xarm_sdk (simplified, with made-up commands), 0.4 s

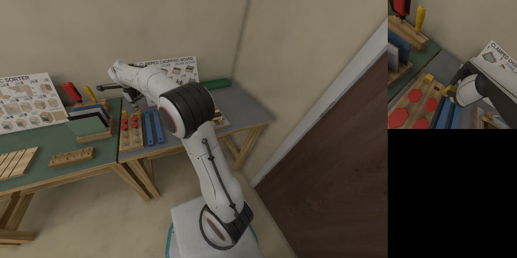R 749 254 109, 2 0 -100, 100 0 2, 1, tips 20 51 176, 24 85 177, 8 62 98, -14 57 87, -30 57 78. Base. Head -19 47. Camera 18 132 595, 65 -23 -73, -33 -94 0
arm.set_servo_cartesian([749.0, 253.9, 109.1, 178.9, -0.1, 90.0])
arm.set_gripper_position(6)
arm.move_thumb(20.3, 51.0, 175.6)
arm.move_index(24.3, 84.6, 177.3)
arm.move_middle(8.0, 61.7, 97.5)
arm.move_ring(-13.7, 57.0, 86.8)
arm.move_little(-29.8, 56.7, 77.9)
base.move(0.0, 0.0, 0.0)
head.move(-19.1, 46.8)

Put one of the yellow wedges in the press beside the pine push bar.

arm.set_servo_cartesian([699.5, 166.8, 122.7, 177.9, -0.1, 90.0])
arm.set_gripper_position(0)
arm.move_thumb(22.9, 63.7, 171.5)
arm.move_index(23.9, 72.6, 173.2)
arm.move_middle(9.5, 61.7, 91.1)
arm.move_ring(-14.6, 58.7, 80.5)
arm.move_little(-30.3, 58.5, 73.1)
